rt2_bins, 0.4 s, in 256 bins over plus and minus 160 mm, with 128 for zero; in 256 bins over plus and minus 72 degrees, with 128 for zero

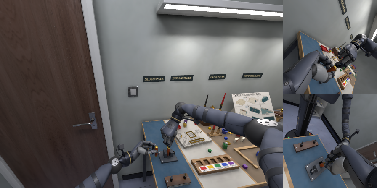R 534 -254 112, 0 1 -100, -49 87 0, 0, tips 22 40 123, 25 56 125, 6 50 124, -10 43 56, -22 42 51. L 520 -163 105, -29 -96 -5, -96 29 0, 12, tips 15 -32 124, 22 -58 125, 4 -59 125, -13 -58 121, -27 -55 109. Base. Camera 143 -17 593, 92 -16 -36, -18 -98 0

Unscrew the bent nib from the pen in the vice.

0 127 128 129 128 129 213 255 128 128 128 128 128 128 128 128 128 128 128 128 128 128 128 128 128 128 128 128 128 255 128 128 128 128 128 128 128 128 128 128 128 128 128 128 128 128 128 128
